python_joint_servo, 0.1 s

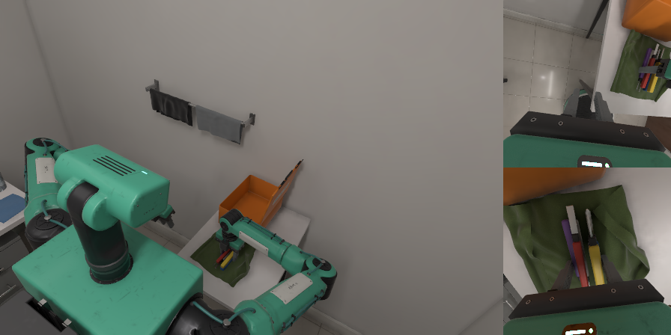R joints 70 20 -93 97 69 -82 83, 522 -9 17, 0 1 -100, -7 -100 -1, 53. L joints 90 65 -105 137 -114 68 -101, 435 233 136, 25 -14 -96, 0 -99 14, 29. Torso joints 654. Base. Camera -138 -368 1063, 72 33 -61, 49 -87 10
right.servo_j([1.216, 0.347, -1.621, 1.695, 1.209, -1.438, 1.446])
right.gripper.move(0.053)
left.servo_j([1.568, 1.129, -1.839, 2.397, -1.998, 1.191, -1.771])
left.gripper.move(0.029)
torso.move(0.654)
base.move(0.000, 0.000, 0.000)

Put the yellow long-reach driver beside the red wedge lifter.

right.servo_j([1.216, 0.351, -1.621, 1.697, 1.210, -1.439, 1.444])
